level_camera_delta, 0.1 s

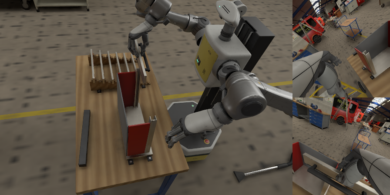R 16 571 761, 7 97 -24, -96 1 -27, 6, tips 16 37 134, 26 59 135, 6 59 135, -12 58 131. L 188 566 322, 0 100 0, 99 0 16, 104, tips 9 10 133, 25 -112 135, 6 -113 135, -11 -113 131. Base. Camera 970, 7 76 65, 100 -9 0

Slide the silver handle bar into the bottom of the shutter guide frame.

R512504447499500501494t505536483i495479490m499492495r501495498 L500500500500500500500 B500500500
